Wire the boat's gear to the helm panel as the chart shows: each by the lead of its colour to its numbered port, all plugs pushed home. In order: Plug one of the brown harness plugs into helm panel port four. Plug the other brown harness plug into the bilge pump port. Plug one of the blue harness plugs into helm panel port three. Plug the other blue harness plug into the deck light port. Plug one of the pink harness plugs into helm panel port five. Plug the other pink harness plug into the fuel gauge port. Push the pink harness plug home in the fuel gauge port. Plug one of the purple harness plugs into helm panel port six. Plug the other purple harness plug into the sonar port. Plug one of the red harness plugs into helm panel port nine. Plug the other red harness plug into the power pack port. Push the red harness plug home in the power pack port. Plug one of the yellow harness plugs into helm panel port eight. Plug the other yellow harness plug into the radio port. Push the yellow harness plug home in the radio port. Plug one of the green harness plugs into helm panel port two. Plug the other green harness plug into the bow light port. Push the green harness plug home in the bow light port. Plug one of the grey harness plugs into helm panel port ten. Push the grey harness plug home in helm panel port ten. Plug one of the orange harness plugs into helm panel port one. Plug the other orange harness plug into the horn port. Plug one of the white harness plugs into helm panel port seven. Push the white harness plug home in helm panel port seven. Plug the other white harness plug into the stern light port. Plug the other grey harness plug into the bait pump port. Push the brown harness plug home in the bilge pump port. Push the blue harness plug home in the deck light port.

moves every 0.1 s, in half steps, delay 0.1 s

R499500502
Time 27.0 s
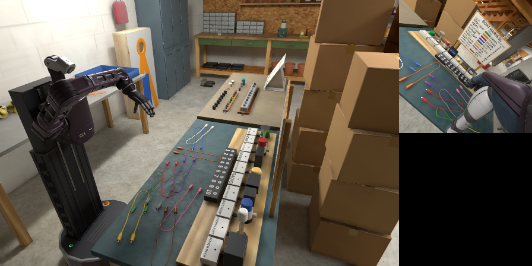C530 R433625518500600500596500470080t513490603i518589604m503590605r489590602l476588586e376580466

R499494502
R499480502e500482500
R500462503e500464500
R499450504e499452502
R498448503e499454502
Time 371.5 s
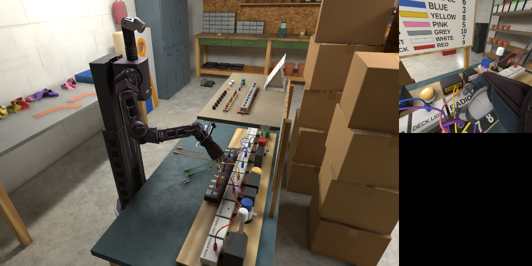C530 R533676498554580526536506407018t513518604i513561605m506537562r492534555l482533550e433642504

B512564499
B513568500
B513570500
B513570500
B512567499
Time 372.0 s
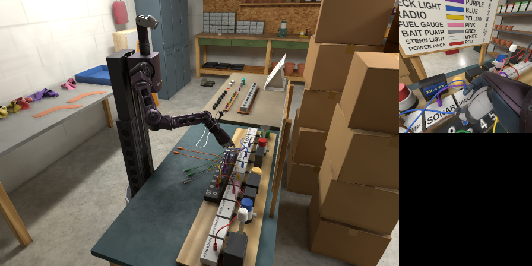C530 R546676534554580526535506407018t513518604i513561605m506537562r492534555l482533550e444641537

B512565499
B511559499
B510553500
B508544500
B506534500
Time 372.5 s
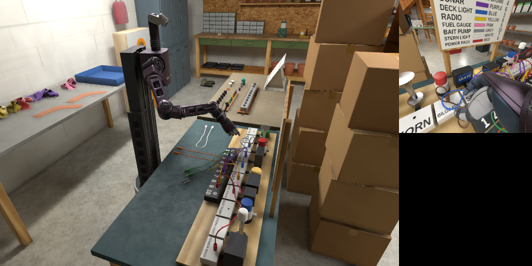C530 R555676558554580526535506407018t513518604i513561605m506537562r492534555l482533550e454641565

B504523500
B503512500
hold
hold
hold
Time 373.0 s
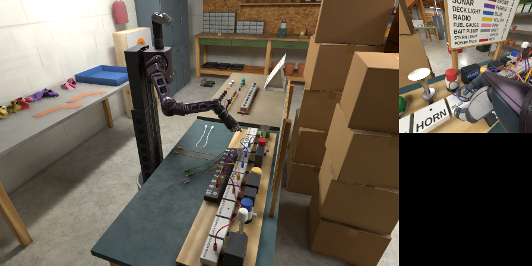C530 R557676564554580526535506407018t513518604i513561605m506537562r492534555l482533550e457641571

hold
hold
hold
hold
R494500498499500502500
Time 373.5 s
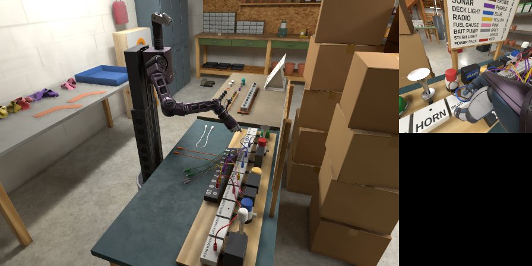C530 R557676564554580526535506407018t513518604i513561605m506537562r492534555l482533550e457641570

R474502484496498509500
R452504468490496520500
R434506455487496528500
R429508452486494534500
R432510451484494536500
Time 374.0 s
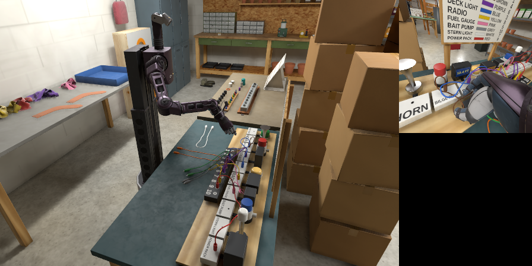C530 R545678555538590520537505407018t513518604i513561605m506537562r492534555l482533550e451636565

R438508456483494537500
R440508457482494536500
R441506458482494536500
R443508462482494536500
R443508462482496536500
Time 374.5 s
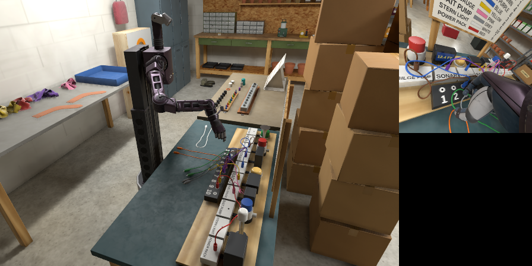C530 R528681544507599507540503409018t513518604i513561605m506537562r492534555l482533550e447630561

R443508462482496536500e497478490
R445508461482496536500e501472488
R445510461482496536500e500474490
R443510462482494536500e501478491
R442510461480494535500e503470490
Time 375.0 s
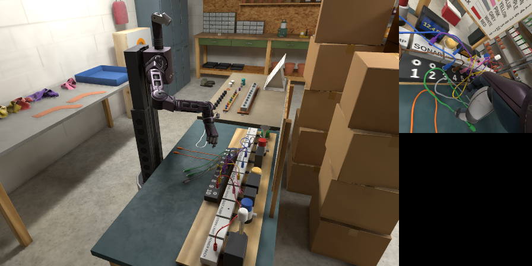C530 R513683533476597491543502410018t513518604i513561605m506537562r492534555l482533550e446624558

R440514460480496535500e507466490
R438520456480496535500e506478495
R437528458480496535500e506490499
R439540459481496530500e506502502
R447546465483498527500
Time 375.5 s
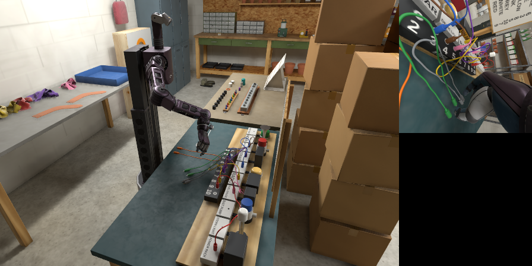C530 R496690521449582474546500411018t513518604i513561605m506537562r492534555l482533550e448619557

R458548473489498519500
R468544482495498511500
R483528490
hold
hold
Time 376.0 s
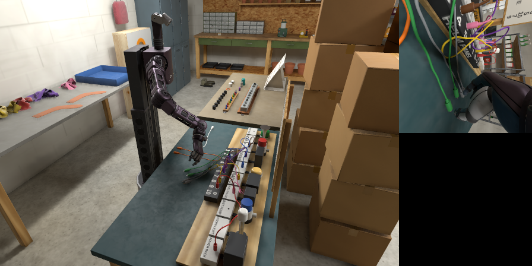C530 R489698516442576469547500412018t513518604i513561605m506537562r492534555l482533550e449623559

hold
hold
R486516495498504499500
R475534487498506499500t500505500i500496500m500500499
R473542486500506500500t500499500i500501500m499500500
R478538489500504500500t500505499i500495499m500500499
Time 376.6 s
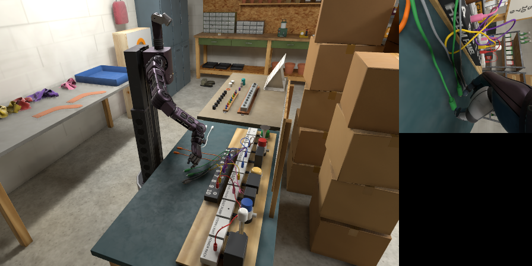C530 R485704514441576471544500410015t513520604i513559605m505537562r492534555l482533550e449626560

R486530495t500503500i500496500m500500501
R490522497i500497501
R496512499t500502501i500498501
Rt500503500i500496500
R499502502t500503500i500495500
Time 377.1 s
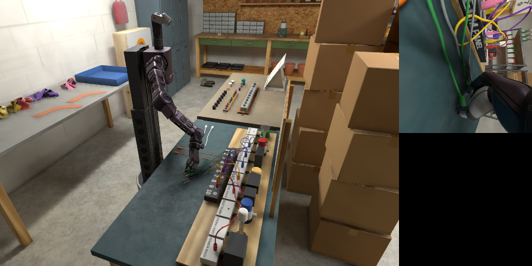C530 R483708513441576471544499410010t512523604i513556606m505537563r492534555l482533550e450629561

Rt500504500i500494500
Ri501493499
Rt500504500i501492499
Rt500504500i501492499
Rt500502500i501492499
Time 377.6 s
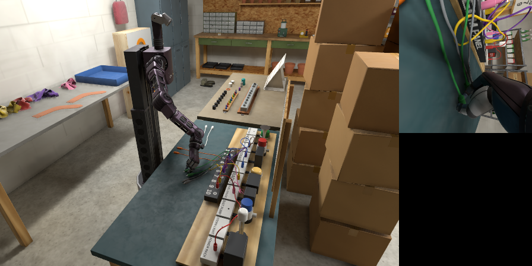C530 R483708512441576471544499410004t512527605i513552606m505537563r492534555l482533550e450629561

Rt501505498i502492497m500500499
Rt501511496i502486494m500500497r500500498l500500498
Rt502516494i503481492
Ri503482493m500500497r500500498l501500498
Rm500500497r500500498l501500498
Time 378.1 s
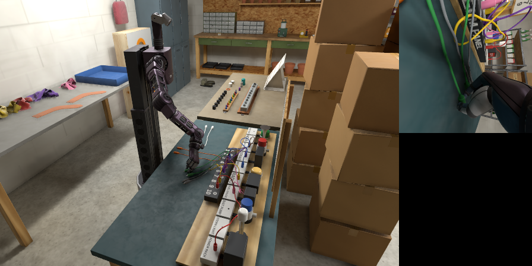C530 R483708512441576471544499410002t513529604i513550606m505537560r492534553l482533548e450629561

Rr500500498
Rm500500497r500500498l500500498
R499498504
R501482506m500500497r500500498l500500498
R504462505501502498500
R514444505504506491500t501510497i502488496m500500498r500500498l500501498
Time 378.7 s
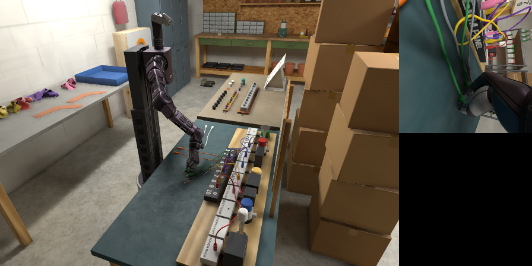C530 R483707513441576471544500410002t513529604i513549606m506537555r492534550l482533545e448627560

R523436509508512481500t500506498i501492497m500501498r500501498
R529436511511516474500
R531442512512518469500l500501500
R532450513513518468500t501507498r500501499
R537456514512518467500i501493498m500500501
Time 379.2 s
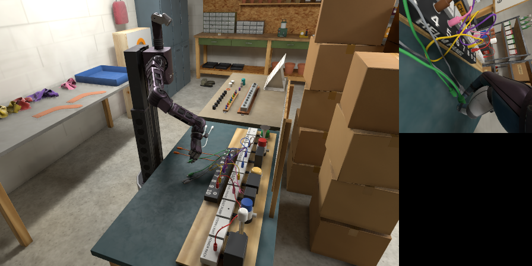C530 R490692515455588484533499406003t512527604i513549605m506538553r492535548l482534543e444618556

R538464515510518465500t501508498r500501500
R538470515509518467500
R538474515507518466500
R540478516507518466500
R537482517506518465500
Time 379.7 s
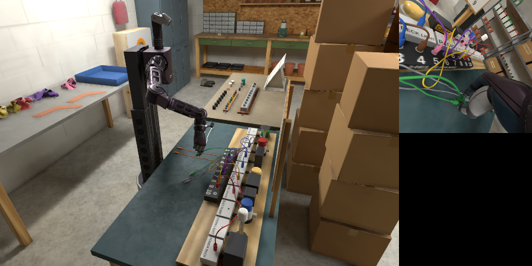C530 R501684519482598496517499401003t512528604i513550606m506538554r492536548l482535544e442615555

R539484518506518465500
R539486518504518463500e501492498
R539488518501518464500
R539486518501518464500
R539488518501516464500
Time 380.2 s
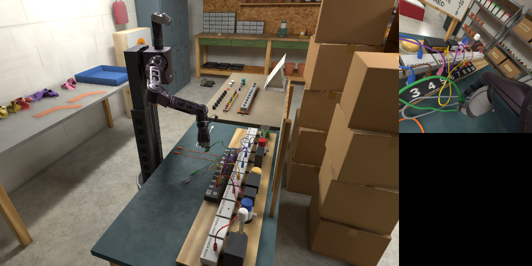C530 R512681523514599500501500400003t512528604i513550606m506538554r492536548l482535544e442614555

R540488519498516464500
R540488519496518465500
R544488521496518465500
R544488521496518465500
R545492522494518464500
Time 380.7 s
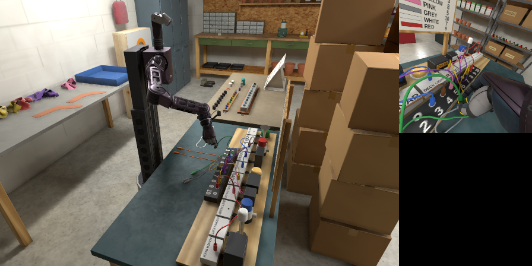C530 R524678527543590493485500401003t512528604i513550606m506538554r492536548l482535544e445618556

R549496525494518464500
R550506526493518465500
R551518524492518467500
R545532520489516470500
R534542517490512476500t502509498i502490497
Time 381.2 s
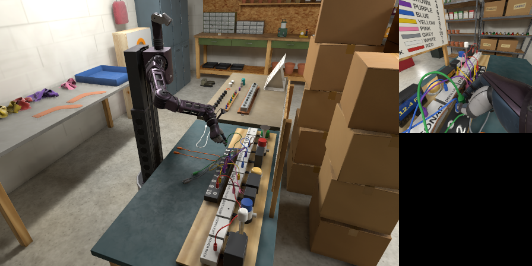C530 R538679532566572480470501405003t512528604i513550606m506538554r492536548l482535544e453628562

R522546513493508485500t501508498i501491497
R513542509t501507498i501492498
R507528505e509526519
R502512504e499520512
R499502502e495514507
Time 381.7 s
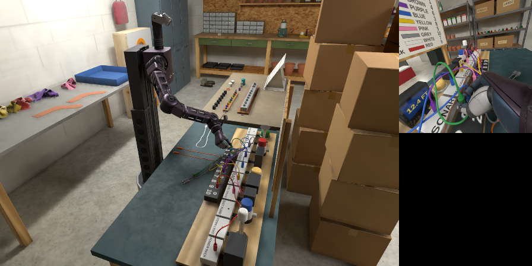C530 R543688534571566474465500406003t513528604i513550606m506538554r492536548l482535544e458636567

Re495508504
hold
hold
R500498503
hold
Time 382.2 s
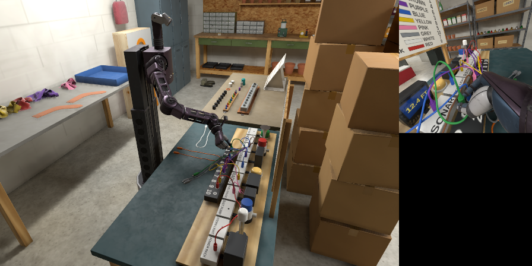C530 R543689534571566474465500406003t513528604i513550606m506538554r492536548l482535544e457637568

hold
hold
hold
hold
hold
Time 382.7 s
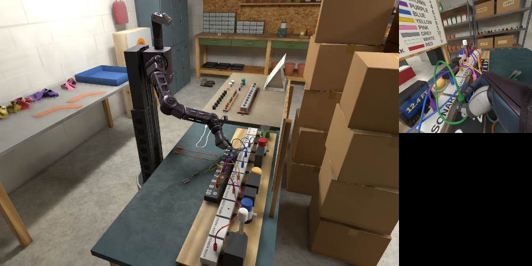C530 R543689534571566474465500406003t513528604i513550606m506538554r492536548l482535544e457637568

hold
R507506510e505514511
R516514516498500499500e511526523
R514520515e510528524
R506518512498500499500e506522519
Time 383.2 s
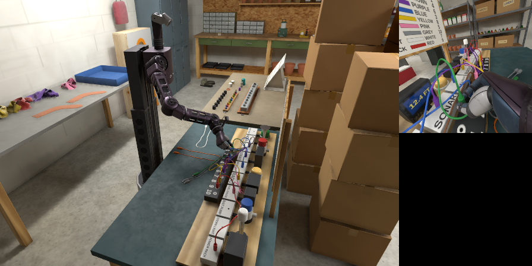C530 R545691536571565474465500406003t513528604i513550606m506538554r492536548l482535544e459641571

R497512510e497516510
R490504510e489512505
R487500511e486510502
R489498512e484508501
R489498512e486508502
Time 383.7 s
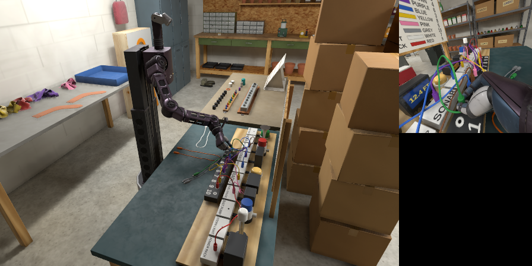C530 R543693538571565473465499406003t513528604i513550606m506538554r492536548l482535544e457645573

R487498511e484510501
R487498511e484510501
R487500511e486510502
R489500512t500508498i502491497e488508504
R489500512t500507498e488510504
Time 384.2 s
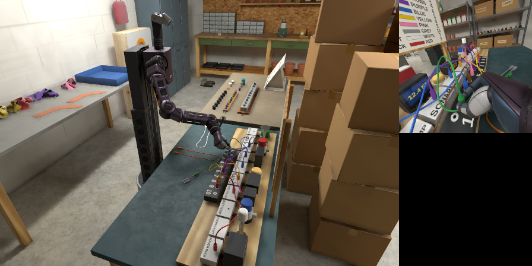C530 R540693540571565473465499406003t513528604i513550606m506538554r492536548l482535544e453647573

Ri501492497e489510505
R498498503
R505496496e503506507
R511492491e507506507
R508488486
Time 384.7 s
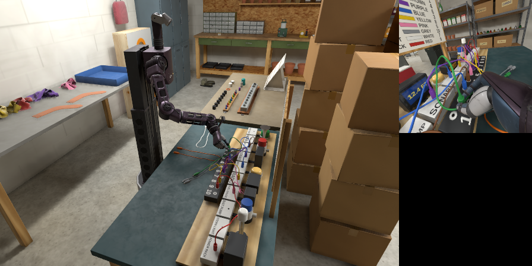C530 R541692540571565473465499406003t513528604i513550605m506538554r492536548l482535544e453649575

R504480481
R504480473
R510486473
R508492481
hold
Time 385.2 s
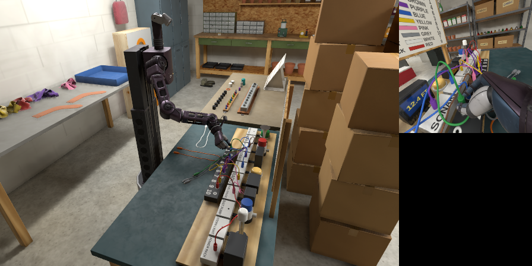C530 R543689534571565473465499406003t513528604i513550605m506538554r492536548l482535544e454647574

hold
hold
R499504502504500501500
R499508502510500500500
R500512503510500500500
R499512502507500500500
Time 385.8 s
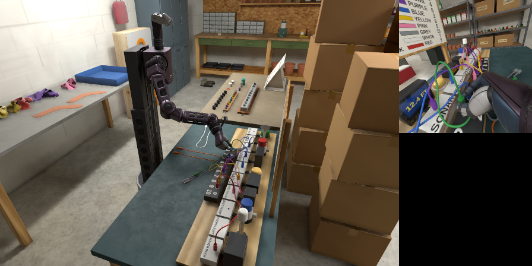C530 R543690534571566476465504406003t513528604i513550605m506538554r492536548l482535544e454647574

R499512502
R499510502
R500510503
R500508503
hold
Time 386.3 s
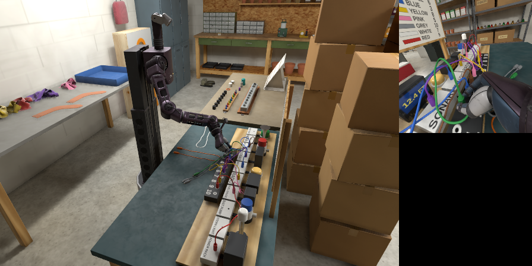C530 R543694534571567478465506406003t513528604i513550605m506538554r492536548l482535544e455648575

hold
Rt500509498
Rt500508498
Rt500509497i501491497
R499504502t501511496i502489496m500500499
